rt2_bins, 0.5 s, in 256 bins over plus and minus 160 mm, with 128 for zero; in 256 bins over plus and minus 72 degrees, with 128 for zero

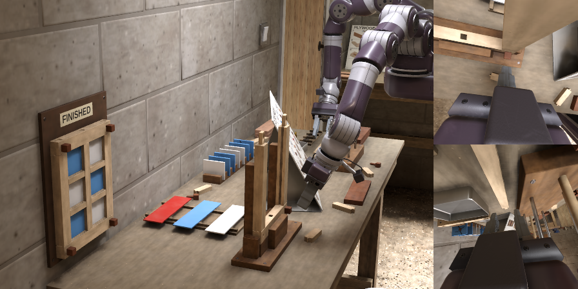R 378 -53 72, -3 67 -74, -100 -3 1, 36. L 240 695 90, 41 1 -91, 1 -100 0, 0. Base. Camera -168 2297 710, 36 -89 -27, -93 -38 1

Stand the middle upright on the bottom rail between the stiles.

0 132 128 107 128 128 127 158 128 128 128 128 128 128 255 128 128 128
